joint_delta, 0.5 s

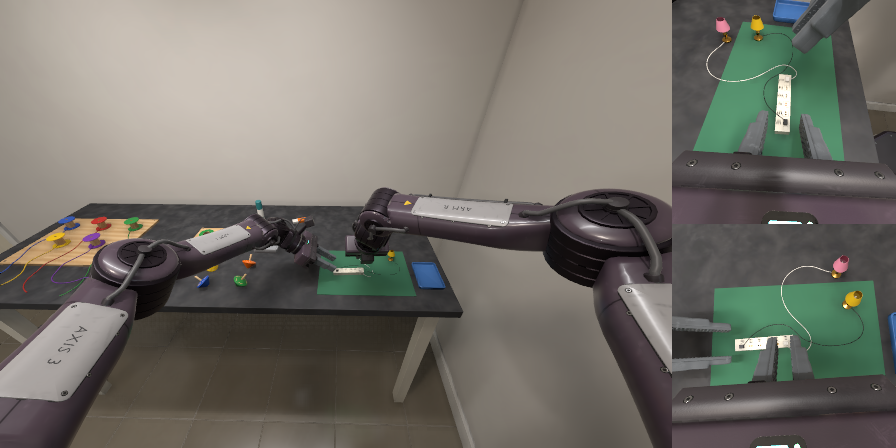R joints 104 17 -114 79 -56 -12 149, 674 -65 97, 55 2 -84, 5 -100 0, 14. L joints 87 16 -122 42 -12 56 70, 687 28 51, 3 -79 -61, -100 -4 -1, 36. Torso joints 651. Camera 146 2 579, 82 2 -57, 2 -100 0

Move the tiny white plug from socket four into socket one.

R512507510512484503505500 L555540503557470506502500
